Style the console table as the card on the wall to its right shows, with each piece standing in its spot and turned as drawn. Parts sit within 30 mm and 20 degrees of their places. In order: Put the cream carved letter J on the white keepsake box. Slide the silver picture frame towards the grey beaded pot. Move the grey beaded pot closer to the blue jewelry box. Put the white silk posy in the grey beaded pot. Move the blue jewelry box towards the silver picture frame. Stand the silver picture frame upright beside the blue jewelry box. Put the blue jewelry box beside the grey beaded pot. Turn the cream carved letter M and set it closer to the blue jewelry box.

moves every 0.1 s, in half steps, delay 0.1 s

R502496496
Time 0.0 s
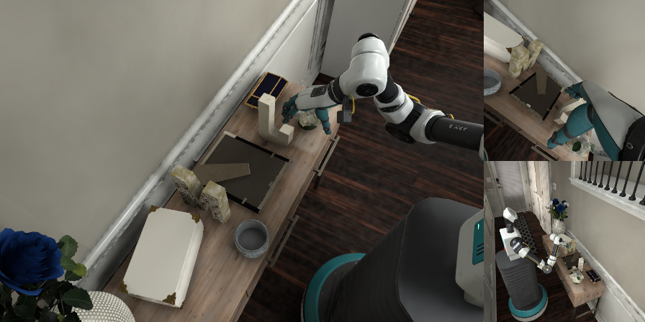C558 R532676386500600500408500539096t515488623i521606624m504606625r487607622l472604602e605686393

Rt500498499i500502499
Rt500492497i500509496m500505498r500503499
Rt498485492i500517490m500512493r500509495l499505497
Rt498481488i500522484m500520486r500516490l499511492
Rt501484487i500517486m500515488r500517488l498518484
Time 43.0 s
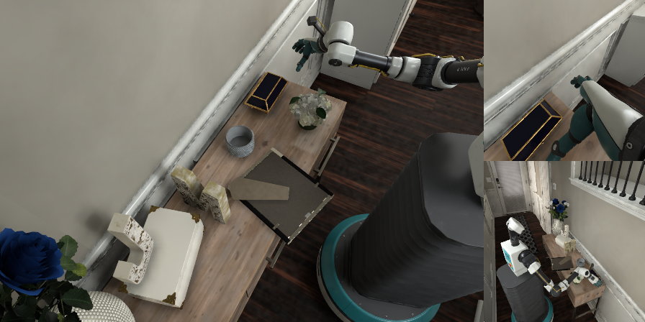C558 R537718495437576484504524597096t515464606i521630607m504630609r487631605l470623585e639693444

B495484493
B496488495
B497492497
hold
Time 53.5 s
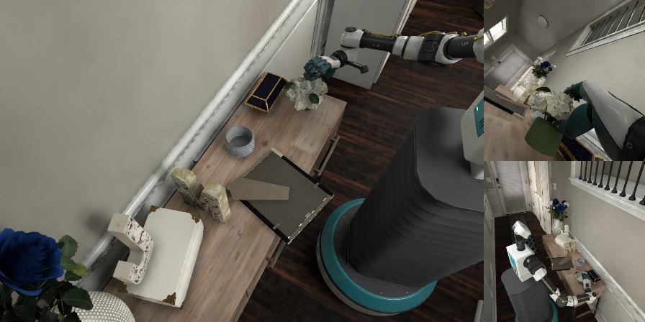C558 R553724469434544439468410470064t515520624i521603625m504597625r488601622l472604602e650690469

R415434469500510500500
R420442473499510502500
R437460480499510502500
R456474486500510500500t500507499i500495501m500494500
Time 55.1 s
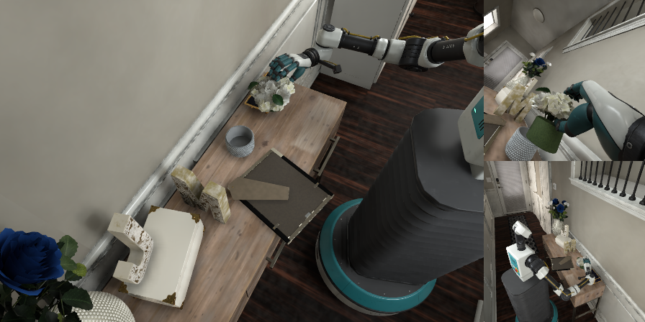C558 R519704450433544440467410470059t515523624i521600626m504595626r488601622l472606601e631692466

R503496499 B503500528
hold
hold
hold
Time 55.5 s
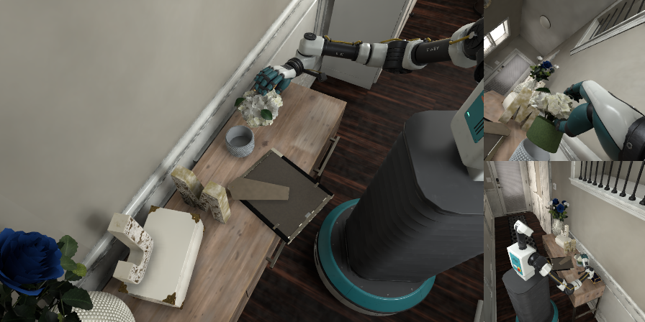C558 R509705439439544434470410468059t515523624i521599626m504594626r488601622l472606601e620692464

hold
Ri500497500
hold
hold
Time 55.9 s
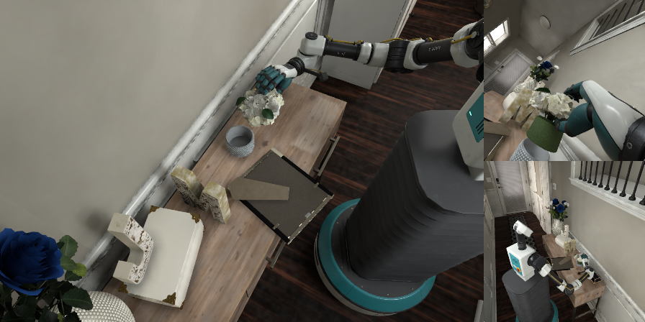C558 R510705439439544434470410468058t515523624i521599626m504594626r488601622l472606601e620692464

Rt500507498m500495500
Ri500497501
hold
hold
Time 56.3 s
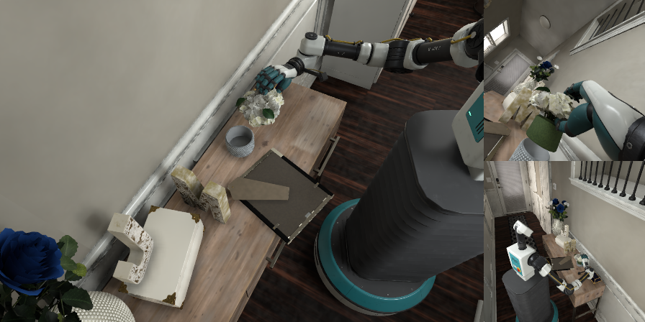C558 R510705439439544434470410468057t516524624i521599625m504594626r488601622l472606601e620692464

R490500492500502500500t499506499
R478504484499504502500
R461510475497508501500
R447514467497510501500t500507499
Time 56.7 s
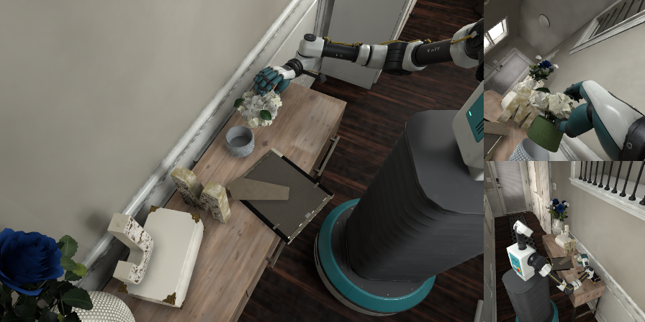C558 R507705438438544435470410468057t515524623i521598626m504593626r488601622l472606601e618693462

R440516462498512504500t501507499
R442514463498512504500
R454510470497510501500
R470504479499508502500
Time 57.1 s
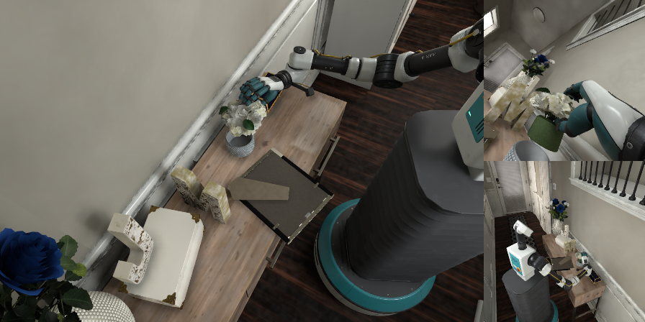C558 R495709431432541439469409473056t515524624i521598626m504593626r488601622l472606601e609697452

R488500488
R498496495
hold
hold
